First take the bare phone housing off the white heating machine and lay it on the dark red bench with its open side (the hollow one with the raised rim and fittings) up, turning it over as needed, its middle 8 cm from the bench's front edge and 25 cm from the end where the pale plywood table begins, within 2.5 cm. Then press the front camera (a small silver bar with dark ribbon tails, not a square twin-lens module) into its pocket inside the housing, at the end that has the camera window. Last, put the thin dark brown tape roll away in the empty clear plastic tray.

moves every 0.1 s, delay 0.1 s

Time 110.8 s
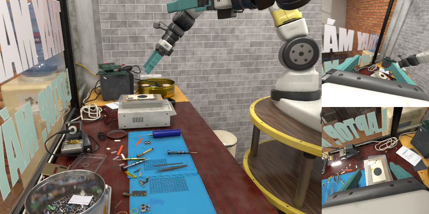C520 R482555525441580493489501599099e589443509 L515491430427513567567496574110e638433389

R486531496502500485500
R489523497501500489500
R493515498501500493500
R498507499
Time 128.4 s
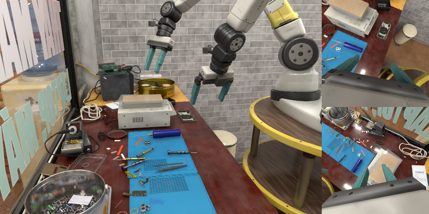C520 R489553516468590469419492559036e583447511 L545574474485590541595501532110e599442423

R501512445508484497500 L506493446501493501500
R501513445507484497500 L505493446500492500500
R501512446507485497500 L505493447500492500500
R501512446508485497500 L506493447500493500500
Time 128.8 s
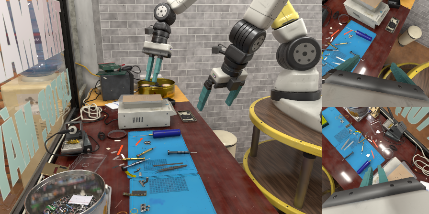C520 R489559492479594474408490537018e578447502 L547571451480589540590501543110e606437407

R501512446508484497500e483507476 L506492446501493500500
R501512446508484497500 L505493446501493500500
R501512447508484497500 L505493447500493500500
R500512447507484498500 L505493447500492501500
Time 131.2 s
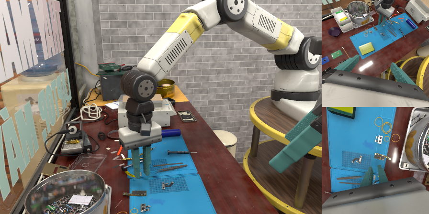C520 R486607403500600500412500452018e547489444 L557557351460587530560500580110e623436380

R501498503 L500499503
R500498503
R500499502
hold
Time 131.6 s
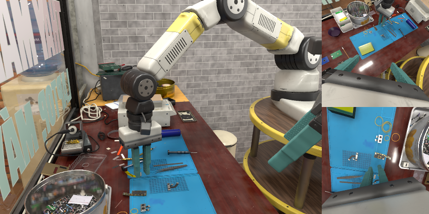C520 R486606404500600500412500453018e547489444 L557557351460587530560500580110e623436380

hold
R506500500500503500500
R512501499500507500500
R518502497499511500500
R522503496500513500500
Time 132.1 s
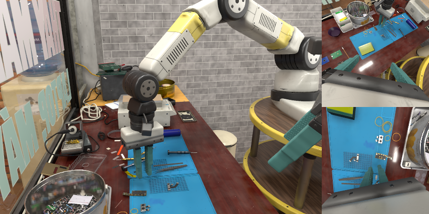C520 R488607403500600500410500457018e548488443 L557557351460587530560500580110e623436380

R525503495500515500500
R526503494500516500500
R524504496500515500500
R521503496500513500500
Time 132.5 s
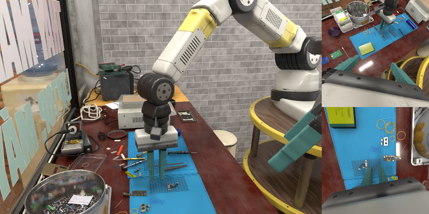C520 R498609401500600500402500478018e553483439 L557557351460587530560500580110e623436380

R517502497500510500500
R512501498500507500500
R506500500
R502500501500501500500
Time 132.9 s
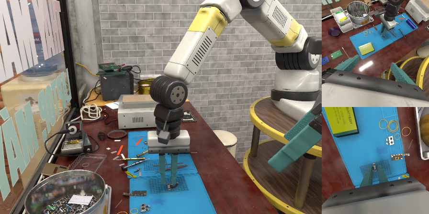C520 R505610399500600500400500494018e557480436 L557557351460587530560500580110e623436380

R501499501
hold
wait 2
R501504500500500500497
R501509500500500500497
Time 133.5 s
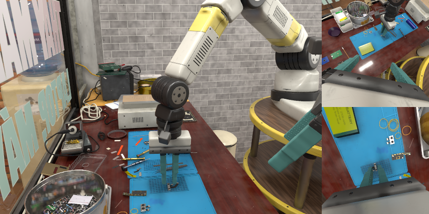C520 R506610399500600500400500495018e557480436 L557557351460587530560500580110e623436380

R501509501
R501507501
hold
R501501501
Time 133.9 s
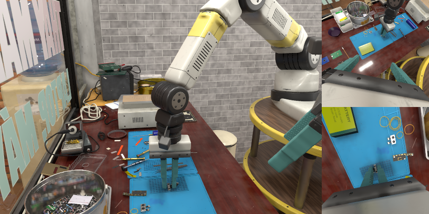C520 R506614399500600500400500495015e556482434 L557557351460587530560500580110e623436380

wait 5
R501500501
hold
hold
hold
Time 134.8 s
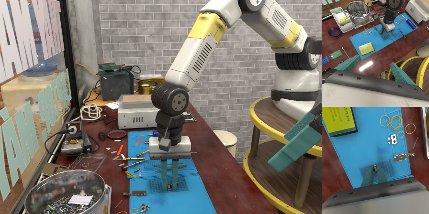C520 R506615399500600500400500495015e556483434 L557557351460587530560500580110e623436380

R501499501499500500491
hold
hold
hold
hold
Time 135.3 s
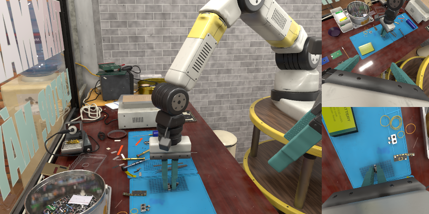C520 R506615399500600499400500495006e556482435 L557557351460587530560500580110e623436380

hold
R500493501
R500483501
R503475509500503500500
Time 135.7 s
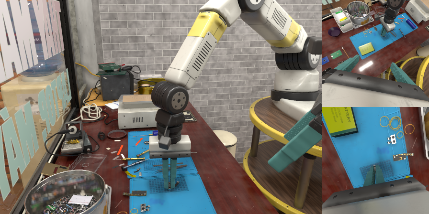C520 R506613399500600499400500495006e556482435 L557557351460587530560500580110e623436380

R507474524500507500500
R511480539500511500500
R513487550500514500500
R514492554500516500500e504479527
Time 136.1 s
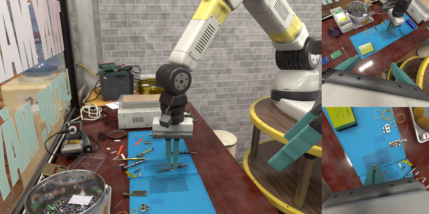C520 R509603411500600499400500507006e560472441 L557557351460587530560500580110e623436380

R514493555501516500500e504481528
R514494555501516500500e505483526
R515494555500516499500e505484526
R515493555500516499500e505486527
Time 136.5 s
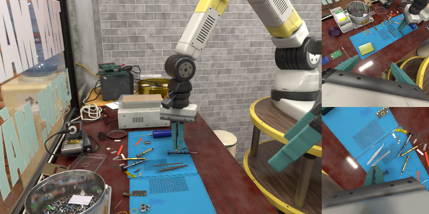C520 R515601435499600500405499531006e563462453 L557557351460587530560500580110e623436380

R514493554500515500500
R514493555500515500500
R514493555500516500500
R515494554501516500500
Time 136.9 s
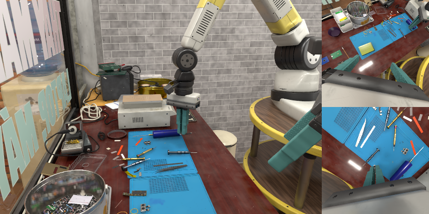C520 R520598459499600499415500553006e566455466 L557557351460587530560500580110e623436380

R515494554501516500500
R515494554500516499500
R514493555500515499500
R514493555500515500500
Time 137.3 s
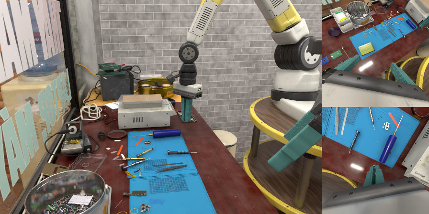C520 R526595483500600499430500572006e569451478 L557557351460587530560500580110e623436380

R514495554500516500500
R512497555501516500500e504499528
R509499555501515500500
R506502556500514500500
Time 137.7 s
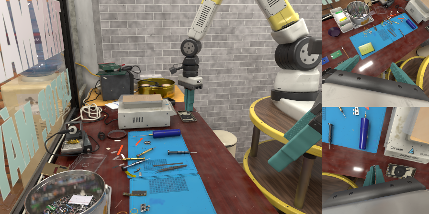C520 R531594507499600500449500586006e573449491 L557557351460587530560500580110e623436380

R503505555500513500500
R500509555501513500500
R497512554501512500500
R495513553500511500500
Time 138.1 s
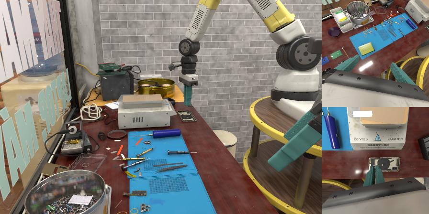C520 R531597531500600500468500595006e570453503 L557557351460587530560500580110e623436380

R494514552500511500500
R495516544501510500500
R497518531501507501500
R498519518500504501500
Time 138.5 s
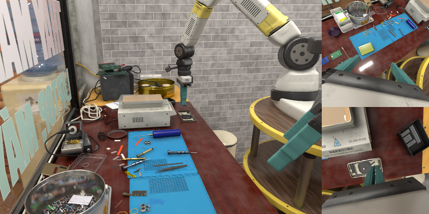C520 R528604551500600500483500598006e564462514 L557557351460587530560500580110e623436380

R500519507
R500515501
R501507500
hold
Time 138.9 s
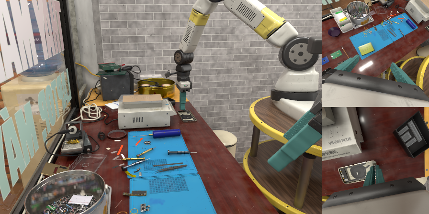C520 R528611555500600499485501599006e560469519 L557557351460587530560500580110e623436380

hold
hold
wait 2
R501499498 L501500500
hold
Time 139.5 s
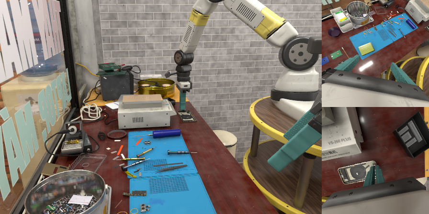C520 R528611555500600500485500599006e560469519 L557557351460587530560500580110e623436380

R500499498
hold
hold
R501502501
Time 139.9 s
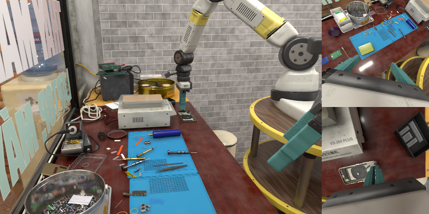C520 R528611554499600500485500599006e560469519 L557557352460587530560500580110e623436380

R500504501
R500504501
R501504500
R501503500
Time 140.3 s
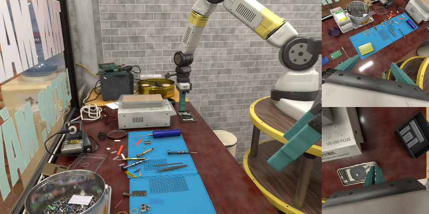C520 R527613555500600500485500599006e559470519 L557557352460587530560500580110e623436380

R501502500
hold
hold
hold
R501499500501500500506
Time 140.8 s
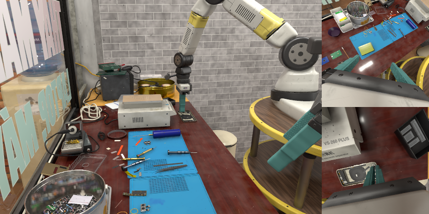C520 R527614554500600500485500599006e559471520 L557557352460587530560500580110e623436380

hold
hold
hold
hold
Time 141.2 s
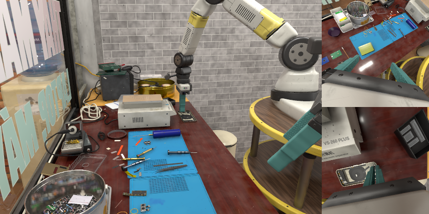C520 R528614555500600500485499599012e559471519 L557557352460587530560500580110e623436380

hold
R501498500
R501497501
R500497503
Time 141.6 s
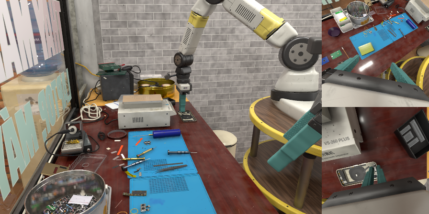C520 R528613555500600500485500599012e559471519 L557557352460587530560500580110e623436380

R500498506
R500500505
R501503503
R501504501
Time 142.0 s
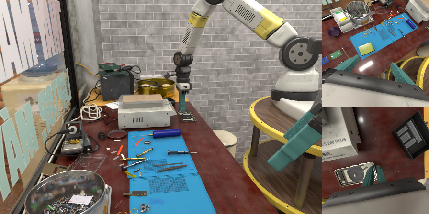C520 R527613556500600500485500599012e559471520 L557557352460587530560500580110e623436380

R501504500
R500505499
R500507499e499506506
R500508499e499506506
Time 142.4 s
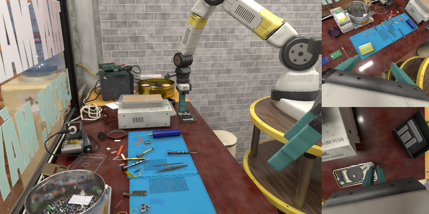C520 R527614557500600500485500599012e558472521 L557557351460587530560500580110e623436380

Re497506504
hold
hold
R500499499
R501490499
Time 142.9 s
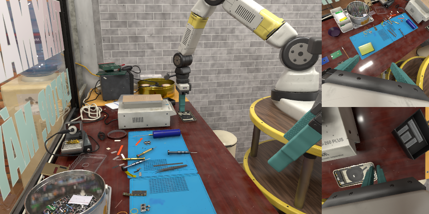C520 R527614557500600500485500599013e559472521 L557557351460587530560500580110e623436380

R501479499500501501500
R501471498
R501473498
R502479498
